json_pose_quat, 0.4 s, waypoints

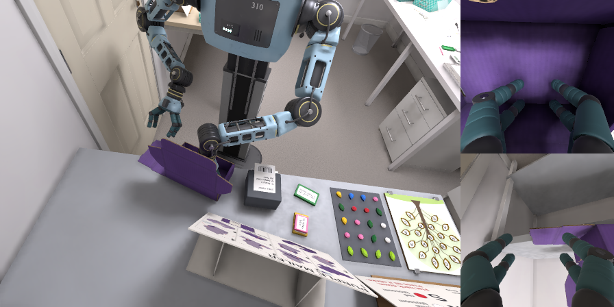R 338 -219 833, 69 -11 -72, 15 99 0, 75, tips 18 -45 131, 19 46 131, -19 45 131, -19 -45 131. L 481 19 801, 16 -1 -99, 9 100 0, 40, tips 19 28 131, 19 -28 131, -19 -28 131, -19 28 131. Base. Camera 880 176 1582, -58 -11 -81, -32 94 10
{"right": {"position": [0.338, -0.219, 0.833], "rotation": [0.376, 0.071, 0.924, -0.028], "gripper": 0.075, "thumb": [0.018, -0.045, 0.131], "index": [0.019, 0.046, 0.131], "middle": [-0.019, 0.045, 0.131], "ring": [-0.019, -0.045, 0.131]}, "left": {"position": [0.481, 0.019, 0.801], "rotation": [0.081, 0.046, 0.996, -0.002], "gripper": 0.040, "thumb": [0.019, 0.028, 0.131], "index": [0.019, -0.028, 0.131], "middle": [-0.019, -0.028, 0.131], "ring": [-0.019, 0.028, 0.131]}, "base": [0.000, 0.000, 0.000]}

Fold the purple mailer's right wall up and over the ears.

{"right": {"position": [0.337, -0.220, 0.825], "rotation": [0.400, 0.073, 0.913, -0.034], "middle": [-0.019, 0.046, 0.131], "ring": [-0.019, -0.046, 0.131]}, "left": {"position": [0.480, 0.019, 0.793], "rotation": [0.084, 0.043, 0.996, -0.004], "thumb": [0.019, 0.024, 0.131], "index": [0.019, -0.032, 0.133]}}
